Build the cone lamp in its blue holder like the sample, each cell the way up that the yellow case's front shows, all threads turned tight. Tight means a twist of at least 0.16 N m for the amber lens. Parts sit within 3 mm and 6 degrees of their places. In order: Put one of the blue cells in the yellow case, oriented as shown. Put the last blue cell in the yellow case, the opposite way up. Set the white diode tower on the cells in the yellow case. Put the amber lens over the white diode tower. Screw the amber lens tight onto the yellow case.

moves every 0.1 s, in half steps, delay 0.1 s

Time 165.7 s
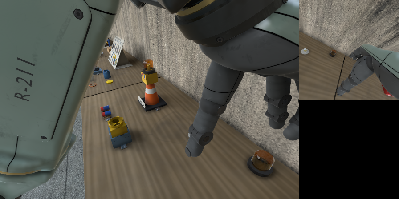C533 R533541286500600500597500524115t519487648i527625649m505626650r484626645e445545279

hold
Rm500498500
Ri497500500m500477498r500488501
Ri495500500m501448482r500451492
Ri493500499m502436455r502430465
Rm502453450r503440438
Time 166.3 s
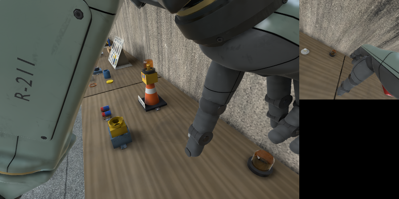C533 R533541286500600500597500524099t519487648i524624649m506586640r483592643e445545279

Rm502480464r504472445
hold
Rm500498492r500500491
Ri500501500m500499494r500500497
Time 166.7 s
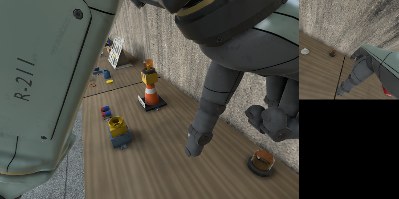C533 R533541286500600500597500524081t520487647i520621650m508553595r487549582e445545279

R495502505500498500500t500503501i500497500
R488506512500496500500t500507501i500494500
R476512526498490498500t500510501i500491500
R461518540495484497500t500511500i500490500
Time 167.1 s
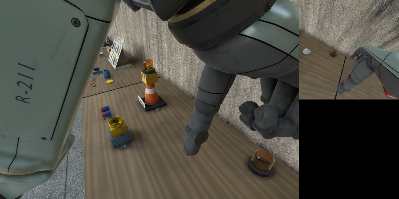C533 R532542287500600500597500525075t520490648i520617650m508552590r487548580e445546279

R447526554495480497500t500510500i500490500
R437530566493476497500t500510500i500489500
R432532573493474497500t500511500i500489500
R430534575493472497500t500511500i500489500
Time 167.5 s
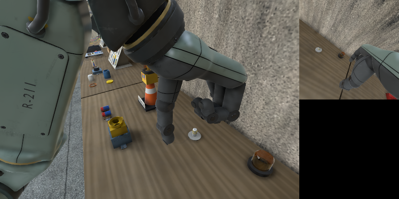C533 R519548300504600495591498542053t520505649i520602650m508552590r487548580e436554284

R430534573494472499500t500511500i500489500
R430534573496472499500t500510500i500495500
R430536573495472497500t500510500i500495500
R430536573493472497500t500503500i500495500
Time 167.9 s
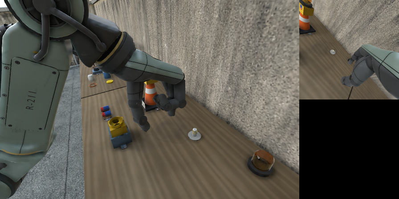C533 R503556317508599492580498560034t520518649i520591650m508552589r487548580e423562291

R430534573493472497500t500511498i501484497m500500497r500500497
R432534573495472497500t499500500i500499500m500501500r499500500
R432534571496472499500t500502500i499500500r500500501
R430534571494472499500t500498501i499508501m500500502
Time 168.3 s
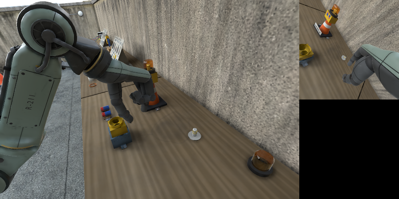C533 R490562331513598489567500574021t520526648i521581649m508552588r487548578e410568295

R430536573493472497500
R430536573495472497500
R430534573495472497500
R430534571495472497500
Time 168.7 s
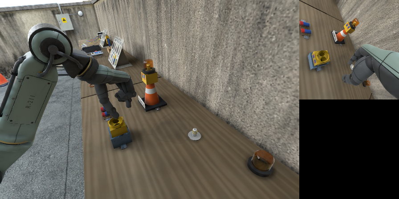C533 R474570347518597487549503587027t519524649i520589650m508552590r487549580e398571297

R431534569495474497500
R433532568495474497500
R442528559496476499500
R456522547498482500500
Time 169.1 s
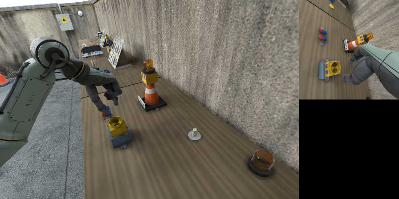C533 R459578363524596486530506595027t519524649i520589650m508552590r487549580e389573298

R470518531500488500500
R483510519500492500500
R491504509500496500500
R495500505
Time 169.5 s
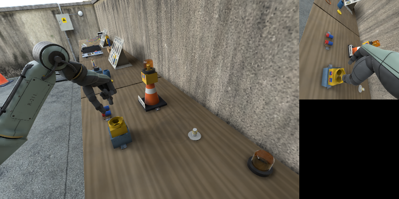C533 R451582371527595487520508598027t519524649i520589650m508552590r487549580e387573298

hold
R500500500
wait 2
R495504507500496498500
R488508516501494496500
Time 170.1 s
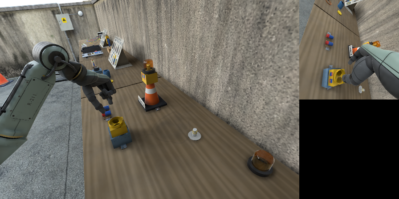C533 R451582372527596487520507598027t519524649i520589650m508552590r487549580e386573298

R478514532503490492500
R467518549504484487500
R457522563504480485500
R448524574506478483500
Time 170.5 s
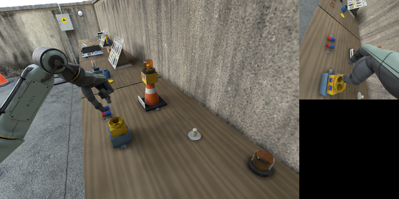C533 R447585379533594491512505599027t519524649i520589650m508552590r487549580e384574297

R445524581507476481500
R445522581507474479500
R445524581507472479500
R445530579507474481500
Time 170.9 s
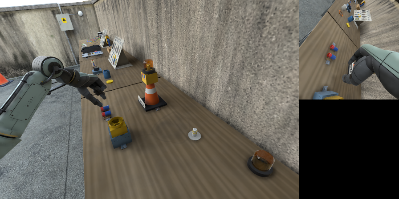C533 R437589395546589500497502600027t519524649i520589650m508552590r487549580e380574297

R449538576507474481500
R452546574507474481500
R459558563508474483500
R467564549508476483500
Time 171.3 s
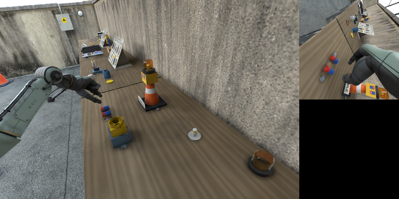C533 R425598415559579515475500597027t519524649i520589650m508552590r487549580e378574299

R478560532506480485500
R486550516504484489500
R495534507
R498520502502496500500
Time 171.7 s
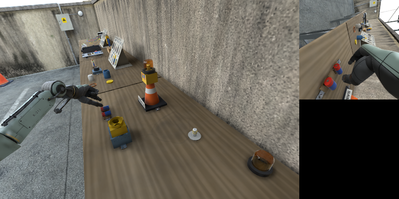C533 R419610423565571527461501592027t519524649i520589650m508552590r487549580e377574298

R500510500502498500500
hold
hold
hold
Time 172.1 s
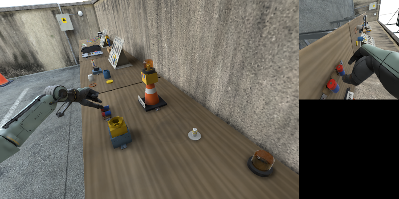C533 R419613424565571529459500591027t519524649i520589650m508552590r487549580e377574297

R500510500t500505500i500497500
R500520500t500507500i500496500
R500524500500498500500i500496500
R500526500t500505500i500496500
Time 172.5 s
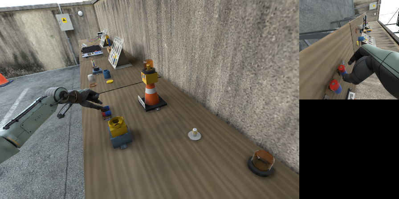C533 R419616424564571529459500591021t519529649i520586650m508552589r487549580e377574297

R500524500t500504500i500496500
R500518500t500504500i500496500
R500510500t500504500i500496500
R500508500t500499500i500496500
